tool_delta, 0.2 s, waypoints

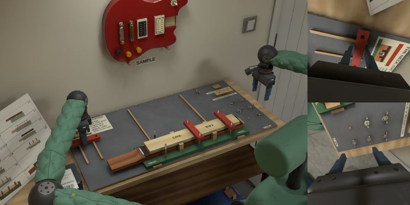R 505 1017 1529, 0 100 0, -44 0 90, 80. L -328 1106 1305, 0 100 0, -43 0 90, 38. Base. Camera 1150, -1 57 82, 100 1 0

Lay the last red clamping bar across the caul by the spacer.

R500500500 L501500505500500500500 B500500500
